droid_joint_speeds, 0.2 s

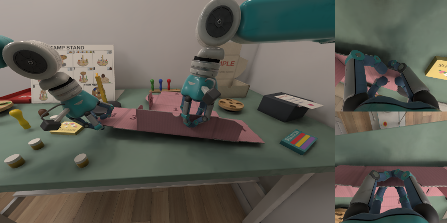R joints 72 37 -72 102 82 -82 39, 414 -83 925, -4 11 -99, 79 61 3, 1, tips 0 -6 121, 7 0 123, 0 8 123, -7 0 122. L joints 66 57 -80 104 75 -56 12, 471 196 879, 18 -24 -95, -59 75 -30, 7, tips 0 0 123, 19 0 91, 0 -20 91, -20 0 91. Torso joints 487. Base. Head -3 30. Camera 167 -5 1105, 86 -5 -50, -5 -100 0

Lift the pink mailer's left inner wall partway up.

[-0.01, -0.04, -0.03, -0.02, -0.04, 0.00, 0.03, 1.00, 0.000, 0.000, 0.000, 0.000, 0.000, 0.000, 0.000, 0.000, 0.000, 0.000, 0.000, 0.000, 0.01, 0.02, 0.01, 0.03, 0.01, -0.02, 0.01, 0.95, 0.000, 0.000, 0.000, 0.000, 0.000, 0.000, 0.000, 0.000, 0.000, 0.000, 0.000, 0.000, 0.000, 0.000, 0.000, 0.00, 0.00, 0.00]
